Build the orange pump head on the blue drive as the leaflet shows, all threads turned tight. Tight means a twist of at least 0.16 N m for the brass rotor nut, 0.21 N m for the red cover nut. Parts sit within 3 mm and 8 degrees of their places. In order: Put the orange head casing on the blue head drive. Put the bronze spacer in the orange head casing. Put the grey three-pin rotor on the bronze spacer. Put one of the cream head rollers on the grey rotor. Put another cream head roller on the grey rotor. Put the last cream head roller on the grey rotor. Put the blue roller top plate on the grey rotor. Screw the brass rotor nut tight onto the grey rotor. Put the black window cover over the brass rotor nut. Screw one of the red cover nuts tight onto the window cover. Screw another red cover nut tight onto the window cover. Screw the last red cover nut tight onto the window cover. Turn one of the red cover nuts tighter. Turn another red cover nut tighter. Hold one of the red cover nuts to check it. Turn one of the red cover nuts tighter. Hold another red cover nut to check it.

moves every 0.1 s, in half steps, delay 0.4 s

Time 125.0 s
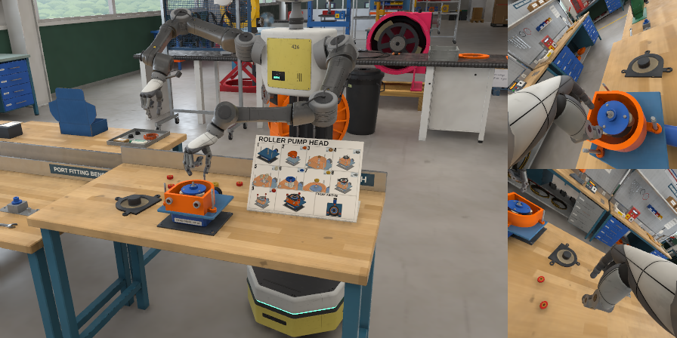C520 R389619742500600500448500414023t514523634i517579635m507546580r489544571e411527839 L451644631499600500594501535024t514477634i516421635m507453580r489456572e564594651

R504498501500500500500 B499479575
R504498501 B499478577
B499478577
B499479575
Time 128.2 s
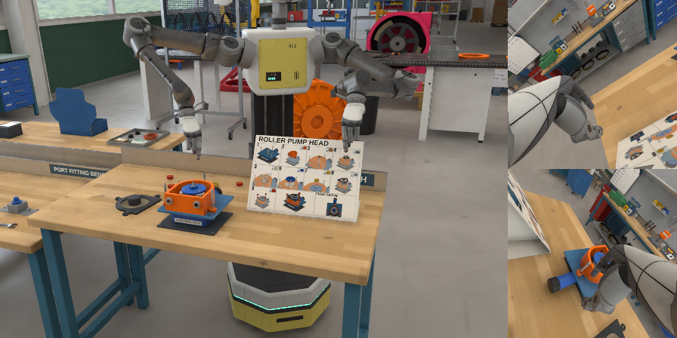C520 R442646681500600500530500405030t513519634i517583635m506547580r489544571e382532735 L582622632499600498527502596024t514477634i516421635m507453580r489456572e653587718

R510520527e487542518 L529494524500496500500
R509522532500498500500e487548525 L530490527500496500500
R511524533498496499500e485550531 L531490528500494500500
R511524533e485556536 L534492528500494500500
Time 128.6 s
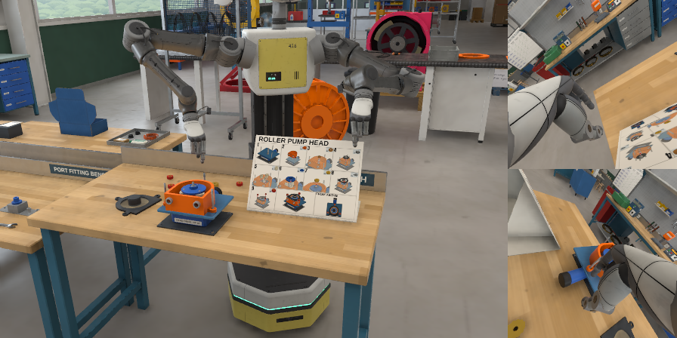C520 R444651687500600501532500405030t513519634i517583635m506547580r489544571e381536733 L589620637499600499524501597024t514477634i516421635m507453580r489456572e659586724

R509526532500498500500e485554541 L537492527503496500500
R509528532500496500500e487560545 L539490529503494500500
R517542545500494500500e486582566 L555490541500492500500
R521556563500494500500e492610598 L573488556500488500500
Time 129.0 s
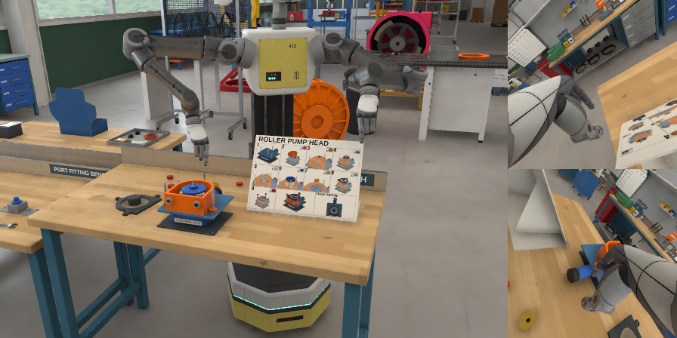C520 R447656693500600500535500406030t513519634i517583635m506547580r489544571e378545738 L595619642499600499520502598024t514477634i516421635m507453580r489456572e664584730

R522562571498494499500e502616618 L582486568500486500500
R520562567497494500500e513604617 L585486570500488500500
R518558553499494502500e522588594 L586488566500488500500
R514550538e523566569 L585492563503486500500
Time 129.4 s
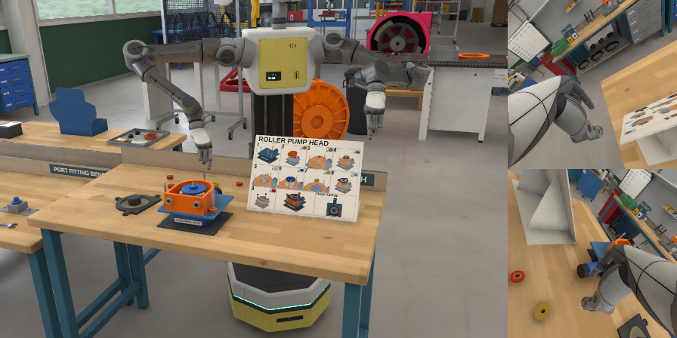C520 R449664700500600501538501407030t513519634i517583635m506547580r489544571e375559750 L605617649499600499515501599024t514477634i516421635m507453580r489456572e670581739

R507540520500498500500e519544542 L586494562503486500500
R504532508500498500500e513530520 L585494563501488498500
R502518504e506516505 L583496566501488498500
Re502504501 L583498566500486500500
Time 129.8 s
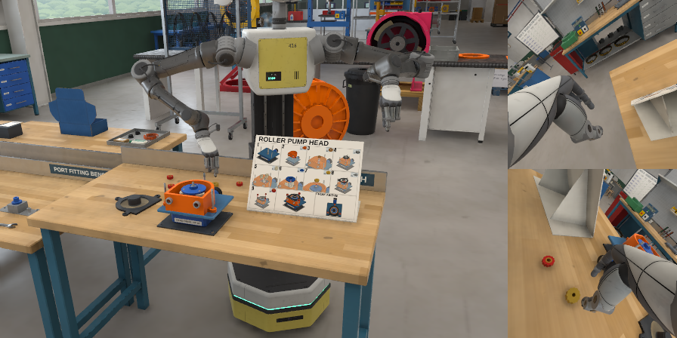C520 R454678714500600500542500409030t513519634i517583635m506547580r489544571e378582774 L623614663499600498505502600024t514477634i516421635m507453580r489456572e680572759

L581502565500486500500
L578504563501488498500
L569508554501490498500
L557514545502490501500
